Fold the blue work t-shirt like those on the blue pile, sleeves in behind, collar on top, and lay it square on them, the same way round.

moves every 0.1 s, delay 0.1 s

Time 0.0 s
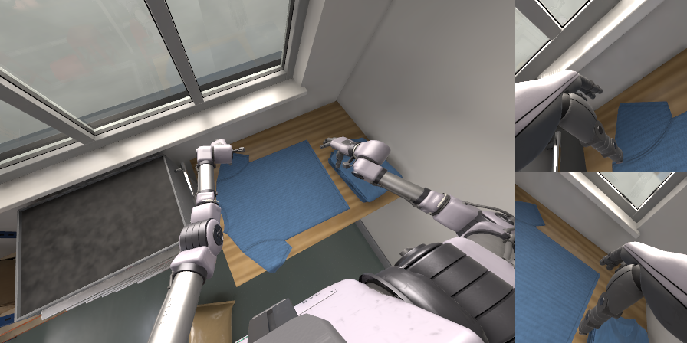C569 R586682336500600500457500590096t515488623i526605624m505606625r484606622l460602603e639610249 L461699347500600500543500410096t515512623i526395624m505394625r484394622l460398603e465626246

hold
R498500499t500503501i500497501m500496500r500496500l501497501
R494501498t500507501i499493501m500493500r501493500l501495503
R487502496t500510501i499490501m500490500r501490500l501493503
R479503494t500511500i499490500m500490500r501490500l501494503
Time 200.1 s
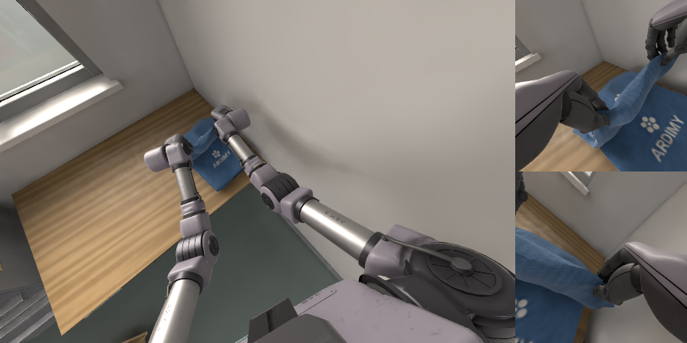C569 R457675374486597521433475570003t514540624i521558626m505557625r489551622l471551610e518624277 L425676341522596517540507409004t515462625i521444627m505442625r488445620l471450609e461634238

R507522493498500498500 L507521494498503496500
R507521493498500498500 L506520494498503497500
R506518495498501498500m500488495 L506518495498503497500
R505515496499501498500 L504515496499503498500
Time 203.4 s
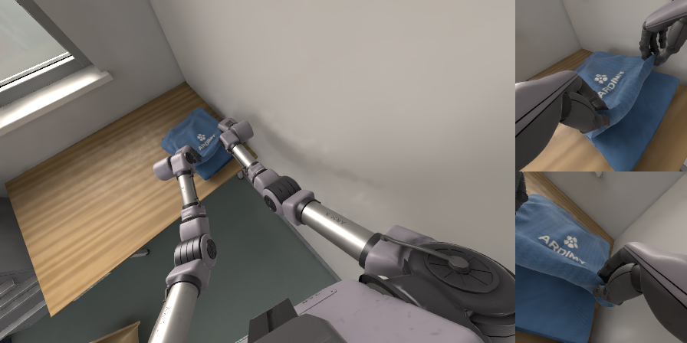C569 R462691369492598516433482572003t514540625i521558626m505557625r489551621l471551610e520627276 L431691336531595511533500406004t515462625i521444627m505442625r488445620l471450609e459636236

hold
hold
hold
R501501499 L501501499
R503503497 L502503498500500499500
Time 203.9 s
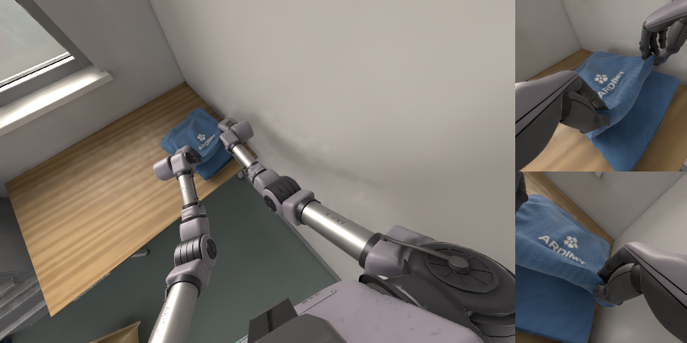C569 R462691369492598516433482572003t514540625i521558626m505557625r489551621l471551610e520627276 L431691336531595511533500406004t515462625i521444627m505442625r488445620l471450609e459636236

R506505494 L505505495501501498500
R508507493 L506507493501502497500
R509508492500501500500 L507508492500502497500
R509508492 L508509492500501497500
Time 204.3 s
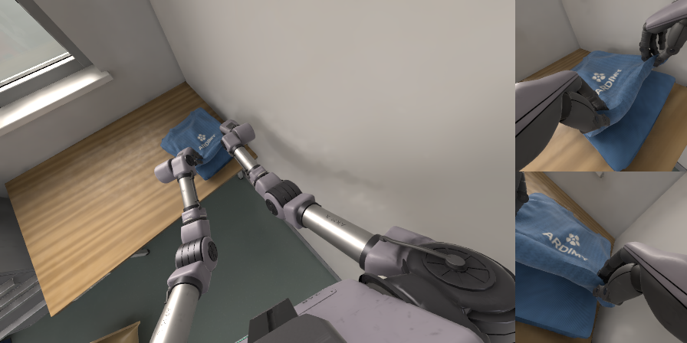C569 R465693367492598516433482572003t514540625i521558626m505557625r489551621l471551610e522630273 L432693334533594512532501405004t515462625i521444627m505442625r488445620l471450609e460637234

R509509491 L508509492501501497500
R510509491 L508509492501502497500
R510508491500501500500 L507508493501502497500
R509508492 L507508494501502497500
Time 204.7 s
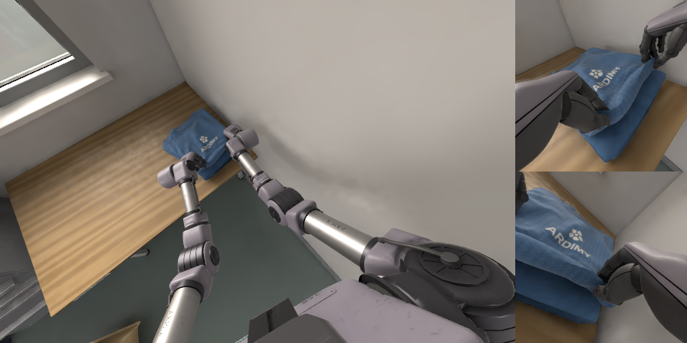C569 R468696363492598517433482572003t514540625i521558626m505557625r489551622l471551610e524635269 L436696331537592512530500405004t515462625i521444627m505442625r488445620l471450609e461640231

R506506494 L506507494
R504504497 L504504496
L502502499500500499500
hold
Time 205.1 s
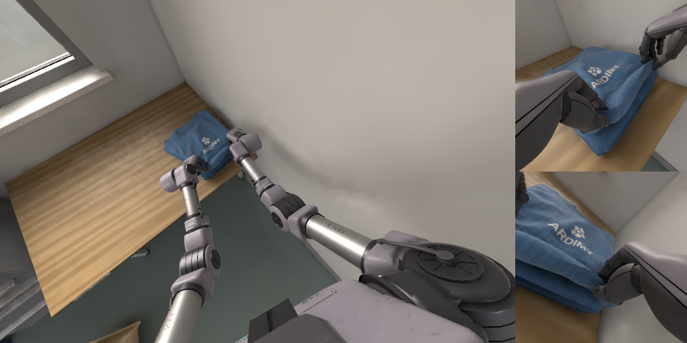C569 R471699361492598517434482573003t514540625i521558626m505557625r489551622l471551610e526637265 L438699329540591512528501404004t515462625i521444627m505442624r488445620l471450609e462641229

hold
hold
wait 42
R502500497499500499500t506537480i498478490r500496498 L501500497499501499500t506460479i498527488r500501500
R504500496498501499500t504524489i499488494m500496497r500503500l499506501 L502499494498501499500t503474488i499515494m500502498r500495501l499494501
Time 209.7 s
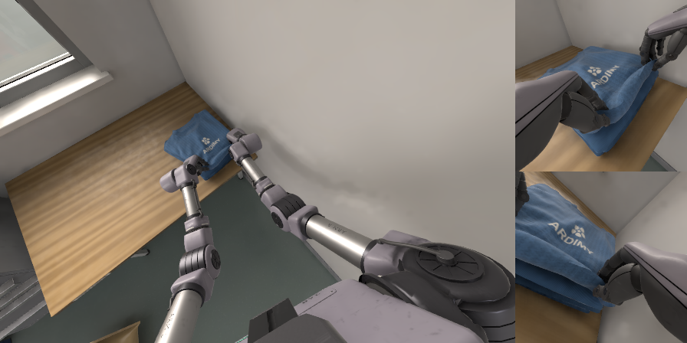C569 R471699361492598517434482573003t514540625i521558626m505557625r489551622l471551610e526637265 L438699329540591512528501404004t515462625i521444627m505442624r488445620l471450609e462641229

R505500495497501498500t501498498i501505499m500509500r499511500l496517501 L503500493497501498500t501501497i501496498m500491500r499487502l496481501
R505500495497500497500t501481500i501515500m500513500r498521500l496521500 L504500493497501498500t500518500i502484500m500486501r499488501l495478501
R504499496496500497500t501478500i502516500m500515500r498519500l497515499 L503499494496501497500t500520499i502482498m500485501r499485500l497485499
R504499496495500496500t500479500i501513500m500511500l499506499 L503499495495500497500t500519500i502483498r499487500l499495499
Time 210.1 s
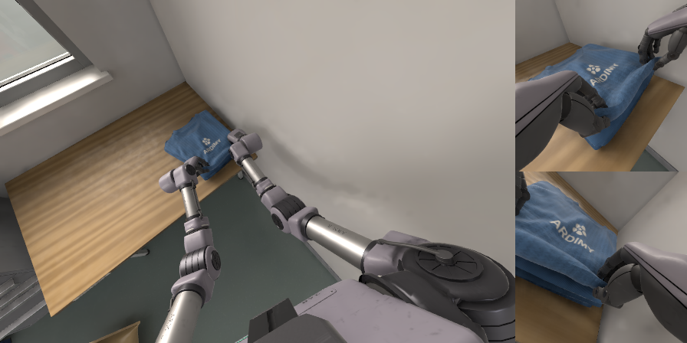C569 R473699359495599513434487574014t515535624i522564625m505565625r488563622l468566611e526638264 L439699326542590509527497404015t515466624i522438626m505434625r488435622l468434611e462642228

R504499497495500495500t500493500i500505500m500505500l499504499 L502499497494500497500t500507500i501494499m500496500r499490500l499495499
R503499497495500495500i500500499r500501500 L502499497494501496500t500501500i500499500r499494500
R503499497494500496500t500502500i500498500 L502499496495501496500t500498500m500501500
R503499497494500496500i500499500l500501500 L503499495495500497500i500501500l500499500
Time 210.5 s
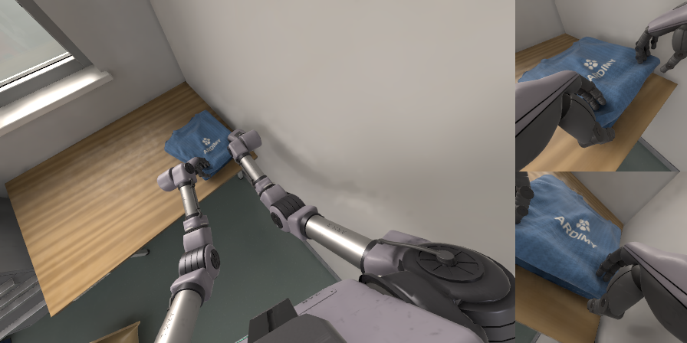C569 R475699357501600506433496574043t515518624i523575625m505575625r487575622l466574609e525637266 L441698324547588501526488404043t515483624i523424625m505425625r486422621l466426610e461641229

R504499497495500495500 L504500495494500497500r500501500
R504499497495500495500 L503500495494501496500r500502500
R503499497494500496500 L502500496494501496500r500504500
R503499497494500496500 L503500496494500496500r500504501
